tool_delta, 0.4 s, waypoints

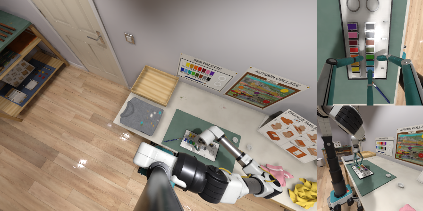R 293 1164 121, -1 100 0, -82 0 -57, 43, tips 0 -28 200, 24 14 199, -24 14 200. Base. Camera 2038, 0 93 36, 100 0 0

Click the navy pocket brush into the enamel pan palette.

R501500499500501500505t500496501i503502501m497502501 B500500500
